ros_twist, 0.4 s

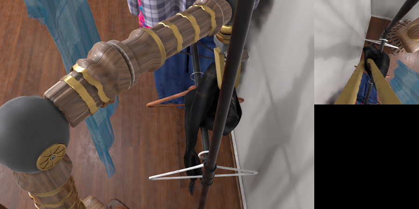R 657 -74 1222, 4 -11 -99, -91 41 -8, 3. Camera 50 -354 2142, 38 37 -85, 65 -76 -5

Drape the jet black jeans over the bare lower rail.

twist: {linear: {x: 0.068, y: -0.074, z: -0.215}, angular: {x: -0.05, y: 0.03, z: -0.21}}
gripper: {position: 0.000}
